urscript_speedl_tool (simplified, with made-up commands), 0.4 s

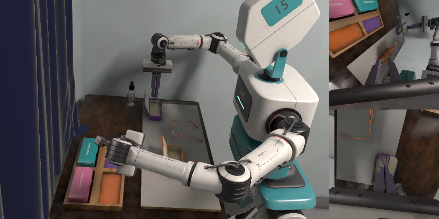R 31 810 1621, -1 100 -1, -100 -1 -9, 4. L -1 747 1041, 24 57 78, 17 -82 55, 24. Base. Camera 940, 5 48 88, 100 -10 0

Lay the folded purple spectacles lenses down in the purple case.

right: speedl(in_tool([-0.069, -0.013, 0.120, 0.02, -0.02, 0.05]), a=5)
right: rq_move(255)
left: speedl(in_tool([0.000, 0.000, 0.000, 0.00, 0.00, 0.00]), a=5)
left: rq_move(208)
set_base([0.000, 0.000, 0.000])
